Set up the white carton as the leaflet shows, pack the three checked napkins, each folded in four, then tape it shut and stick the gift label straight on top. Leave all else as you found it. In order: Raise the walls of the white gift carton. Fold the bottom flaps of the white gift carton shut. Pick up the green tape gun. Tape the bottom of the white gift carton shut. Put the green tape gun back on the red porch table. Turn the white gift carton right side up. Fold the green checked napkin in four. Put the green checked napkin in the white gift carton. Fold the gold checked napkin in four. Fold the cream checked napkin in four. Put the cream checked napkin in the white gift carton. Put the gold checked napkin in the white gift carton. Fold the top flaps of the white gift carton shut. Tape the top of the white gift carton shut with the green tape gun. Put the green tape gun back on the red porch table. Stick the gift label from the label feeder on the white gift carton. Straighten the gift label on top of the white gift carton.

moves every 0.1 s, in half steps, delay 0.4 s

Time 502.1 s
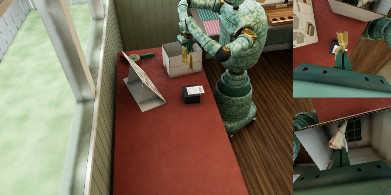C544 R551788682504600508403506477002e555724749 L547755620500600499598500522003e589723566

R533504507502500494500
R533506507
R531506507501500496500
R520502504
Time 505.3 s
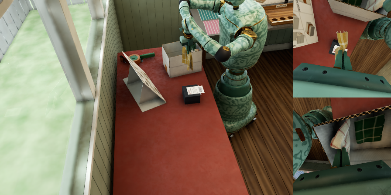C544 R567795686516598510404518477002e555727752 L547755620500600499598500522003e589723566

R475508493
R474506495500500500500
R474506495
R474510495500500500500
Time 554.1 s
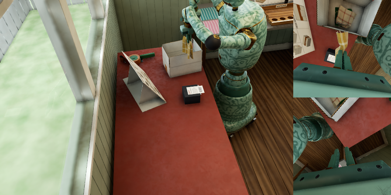C544 R571772739500600500405500530019e596714807 L550751650500600499598500522003e578714584

L511496563496500499500
L509496563
L509496565498500501500
L509494565498500501500
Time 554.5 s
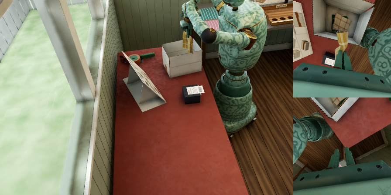C544 R571773739500600500405500530019e596714807 L552750664500600498597500523003e574710596

L511494565498500499500
L510496561498498499500
L506498537
L503498511500500500500
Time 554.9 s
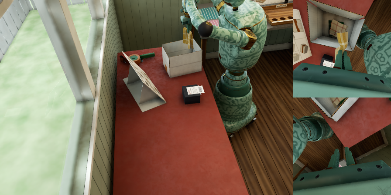C544 R571773739500600500405500530019e596713807 L554750679501600495597500523003e571707611

L501498498
hold
hold
hold
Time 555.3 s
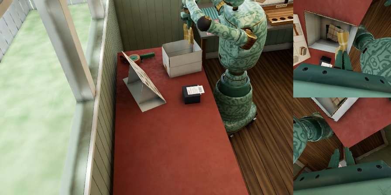C544 R571773739500600500405500530019e596713807 L556749689501600493597500524003e572704623

hold
hold
hold
hold
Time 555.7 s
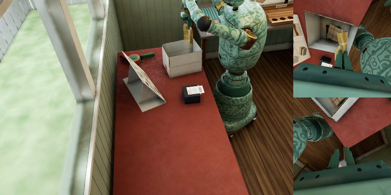C544 R571773739500600500405500530019e596713807 L556749689501600493597500523003e572704623

hold
hold
hold
hold
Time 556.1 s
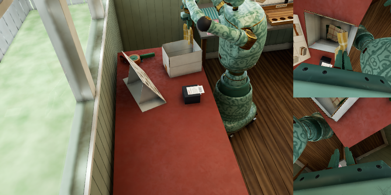C544 R571773739500600500405500530019e596713807 L556749689501600493597500523003e572704623

hold
hold
hold
hold
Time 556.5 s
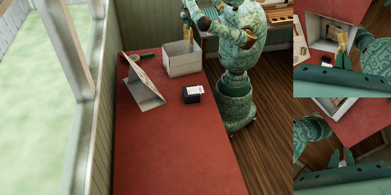C544 R571773739500600500405500530019e596713807 L556749689501600493597500523003e572704623

hold
hold
L502528501501500498500
L502558501501500496500
L500568500501500496500e477552493
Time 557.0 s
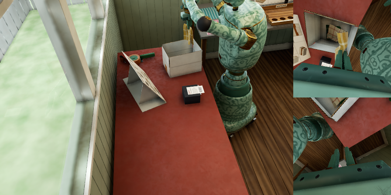C544 R571773739500600500405500530019e596713807 L556749689501600493597500523003e572704623

L502564499501500496500e479552494
L504564499503500497500
L502564501503500497500
L502566501502500494500
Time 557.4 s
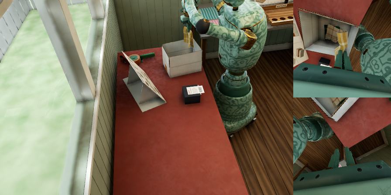C544 R571773739500600500405500530019e596713807 L556757689503600493597498523003e570709623

L502564501
L502552501501502496500
L500538500502502494500
L499534498502500494500
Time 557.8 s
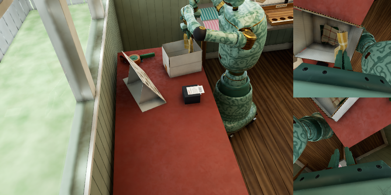C544 R571772739500600500405500530019e596713807 L556772689506600495597495523003e566720621

L501536498502498494500
L500534500502500494500
L498534499501500496500e498536501
L496528499502500499500
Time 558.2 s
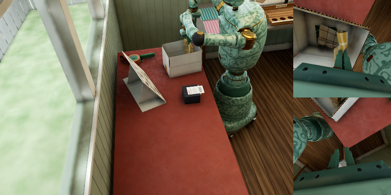C544 R571772739500600500405500530019e596713807 L556783689511599495597491523003e564729621

L490522497
L488520497500500500500
L487518496
L482514497
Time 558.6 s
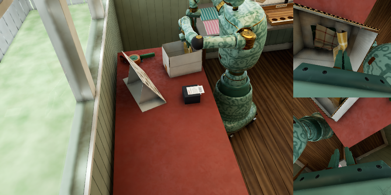C544 R571772739500600500405500530019e596713807 L555791689514599496596487523003e563736620

L479512494
L477512493499500502500
L477510493
L476510495499500502500
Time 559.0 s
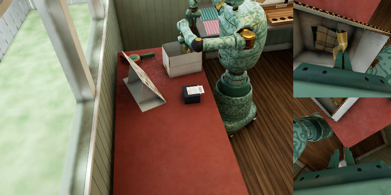C544 R571773739500600500405500530019e596713807 L552795688515599496596486523003e563740620

L476512495
L481514495499500504500
L483516495
L485516496501500504500
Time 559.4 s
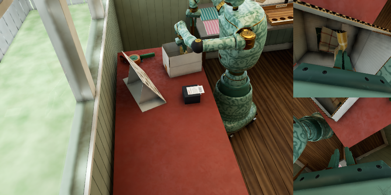C544 R571773739500600500405500530019e596713807 L547798687514599496596487523003e563743621

L487516496501500504500
L487516496499500504500
L484518498499500504500
L484518498499500504500
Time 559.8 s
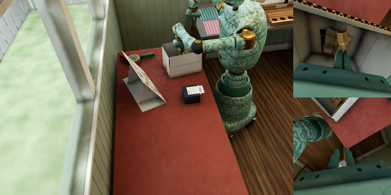C544 R571773739500600500405500530019e596713807 L543802686512599496597489523003e563745621

L485518496499500504500
L483520495500500506500
L481522495500500508500
L481522495498500508500
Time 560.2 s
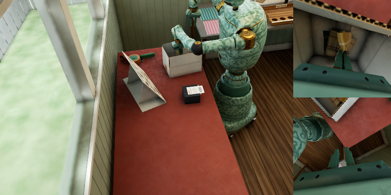C544 R571773739500600500405500530019e596713807 L539806685510599495597492523003e563748622

L482522497498500508500
L482522497500500508500
L480522496500500508500
L481520495497500510500
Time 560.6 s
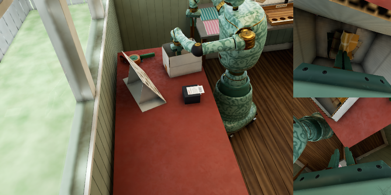C544 R571773739500600500405500530019e596713807 L535811684505600494597496523003e563751622

L483520495497500512500
L482520497499500512500
L481520495499500510500
L481520495497500510500
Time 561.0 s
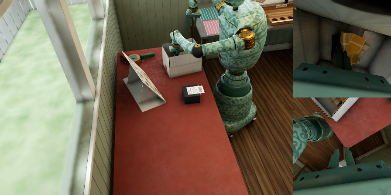C544 R571773739500600500405500530019e596713807 L530816683500600493597502523003e564754623

L483518495497500510500
L490510497498500508500
hold
hold
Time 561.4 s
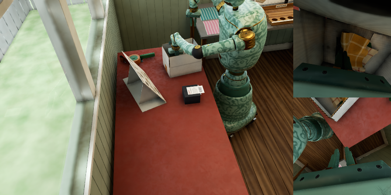C544 R571773739500600500405500530019e596713807 L526820682492599491597510523003e564757623

hold
hold
hold
L510488503501500496500
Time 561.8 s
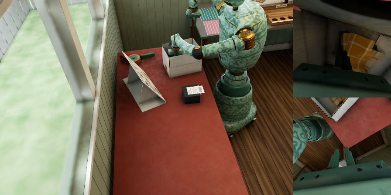C544 R571773739500600500405500530019e596713807 L524823682487599490596515523003e565758624

L519476505502500492500
L524472505502500492500
L526472505502500492500
L526470505502500492500
L526470505500500492500
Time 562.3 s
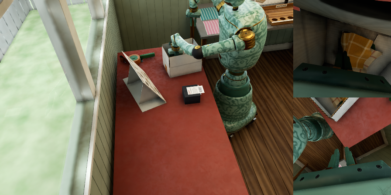C544 R571773739500600500405500530019e596713807 L525821682489599491597513523003e565758624

L526468505500504492500
L525464507502508492500
L524462505502508492500
L526460505502508492500
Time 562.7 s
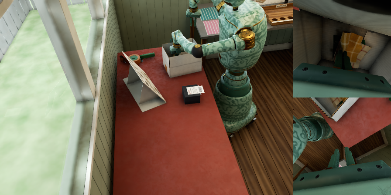C544 R571773739500600500405500530019e596713807 L531815683495600492597507523003e564754622

L526462505501510490500
L526462505501510490500
L527464506502512492500
L527466506502514494500
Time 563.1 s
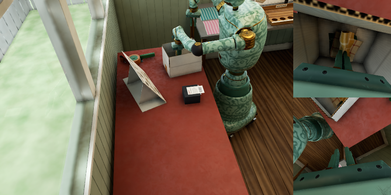C544 R571773739500600500405500530019e596713807 L536807685500600494598501518003e563749621

L527466506502514494500
L529464506502514494500
L529464506502516494500
L529468506502516494500
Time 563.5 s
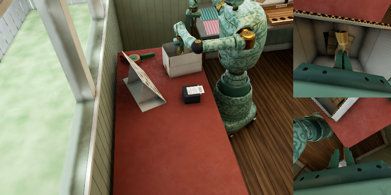C544 R571773739500600500405500530019e596713807 L542799686506600495599495509003e563744621

L531482507502516494500e500500500
L535494508504516495500
L537500508504516495500
L537500508504516495500
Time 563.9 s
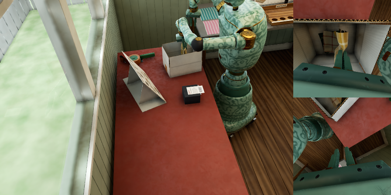C544 R571773739500600500405500530019e596713807 L548791688509599495600491497003e563739620

L539500509504516495500
L535500508502514494500
L520500504501508496500
hold
